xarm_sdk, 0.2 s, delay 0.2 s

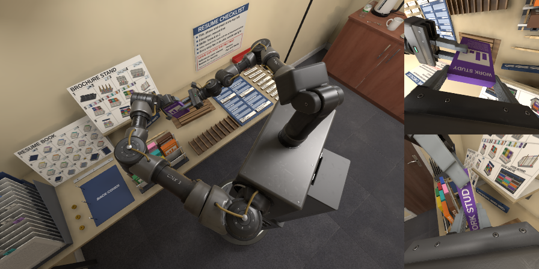R 591 -136 333, 61 67 -43, 76 -65 7, 24. L 626 -87 381, 10 -61 -78, 61 66 -44, 95. Base. Camera 120 348 1184, 28 -40 -87, -85 -53 -3
right.set_servo_cartesian([590.8, -135.5, 333.5, 171.2, -64.4, 57.6])
right.set_gripper_position(183)
left.set_servo_cartesian([626.5, -87.4, 380.5, -150.8, 26.0, 151.3])
left.set_gripper_position(733)
base.move(0.0, 0.0, 0.0)

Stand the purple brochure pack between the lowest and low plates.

right.set_servo_cartesian([590.6, -136.5, 333.6, 171.2, -64.4, 57.6])
right.set_gripper_position(338)
left.set_servo_cartesian([626.8, -86.9, 380.6, -150.8, 26.1, 151.3])
left.set_gripper_position(656)
